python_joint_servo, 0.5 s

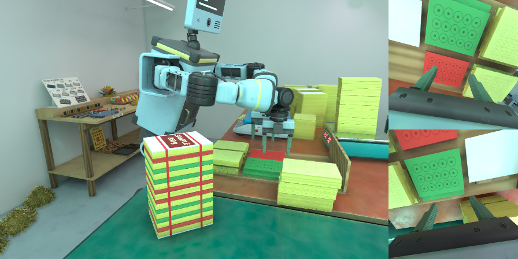R joints 105 44 -93 91 -96 84 -48, 538 -263 124, 0 -2 -100, 100 9 0, 76. L joints 110 -8 -102 70 -87 79 -8, 468 -108 124, 0 1 -100, -100 -8 0, 75. Torso joints 449. Base. Camera 593 -1201 464, -38 89 -27, 92 39 -2
right.servo_j([1.832, 0.762, -1.619, 1.582, -1.676, 1.460, -0.830])
right.gripper.move(0.076)
left.servo_j([1.927, -0.132, -1.782, 1.229, -1.519, 1.381, -0.132])
left.gripper.move(0.075)
torso.move(0.449)
base.move(0.000, 0.000, 0.000)

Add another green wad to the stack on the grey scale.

right.servo_j([1.832, 0.762, -1.620, 1.582, -1.676, 1.461, -0.830])
left.servo_j([1.928, -0.131, -1.782, 1.231, -1.520, 1.379, -0.130])
base.move(-0.001, -0.004, -0.025)
